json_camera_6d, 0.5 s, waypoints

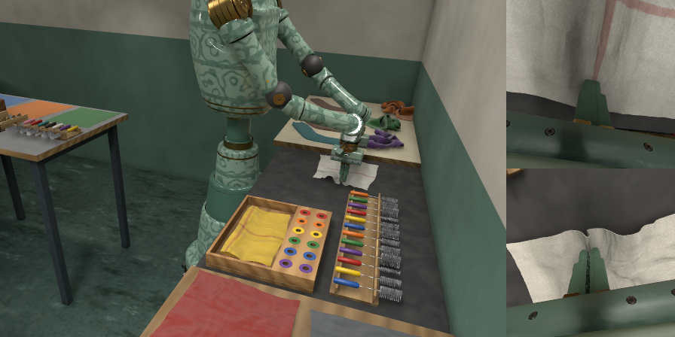R 340 37 1429, -6 90 43, -92 -21 32, 2. L 408 -32 1580, -5 90 43, -92 -21 33, 0. Base. Camera 646, 5 -90 -43
{"right": {"position": [0.340, 0.037, 1.429], "rotation": [-0.376, 0.382, -0.844, -0.925, -0.210, 0.318], "gripper": 0.002}, "left": {"position": [0.408, -0.032, 1.580], "rotation": [-0.385, 0.380, -0.841, -0.922, -0.211, 0.326], "gripper": 0.000}, "base": [0.000, 0.000, 0.000]}

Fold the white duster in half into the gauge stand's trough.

{"right": {"position": [0.336, 0.031, 1.428], "rotation": [-0.375, 0.380, -0.846, -0.926, -0.203, 0.319], "gripper": 0.033}, "left": {"position": [0.406, -0.040, 1.579], "rotation": [-0.377, 0.385, -0.842, -0.925, -0.207, 0.320], "gripper": 0.034}, "base": [0.000, 0.000, 0.000]}
